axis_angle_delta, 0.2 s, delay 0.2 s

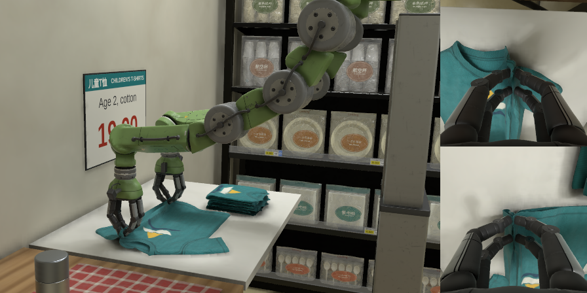R 610 -142 42, 0 -1 -100, -100 0 0, 1, tips 18 -9 145, 18 8 144, -18 8 144, -18 -8 144. L 610 159 40, 0 0 -100, 100 0 0, 0, tips 18 7 148, 18 -9 148, -18 -8 148, -18 8 148. Base. Camera -55 1370 544, 30 -93 -19, -95 -31 3

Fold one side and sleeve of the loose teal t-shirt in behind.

right position: 0.0 0.1 2.4; rotation: -0.27 0.96 0.11 0.2; gripper: 0.0; thumb: 0.0 2.6 -1.6; index: 0.0 -3.5 -2.5; middle: 0.0 -3.6 -2.5; ring: 0.0 3.5 -2.4
left position: 0.0 0.1 2.4; rotation: 0.01 0.98 0.18 0.1; thumb: 0.0 -3.4 -2.4; index: 0.0 4.6 -3.6; middle: 0.0 4.6 -3.7; ring: 0.0 -4.6 -3.6
base: 0.0 0.0 0.0
